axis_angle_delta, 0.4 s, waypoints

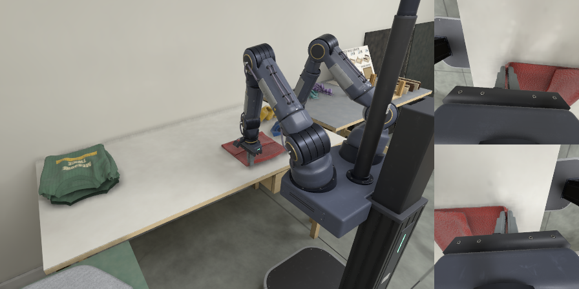R 421 -113 849, 2 6 -100, -100 -1 -2, 4. L 421 136 848, 3 -6 -100, 100 0 3, 5. Base. Camera -430 847 1589, 74 -45 -50, -54 -84 -3

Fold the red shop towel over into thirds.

right position: 1.4 0.3 3.0; rotation: -0.13 -0.99 0.02 3.2; gripper: 0.0
left position: 1.4 0.3 4.0; rotation: -0.04 1.00 0.05 1.8; gripper: 0.7
base: 0.0 0.0 0.0
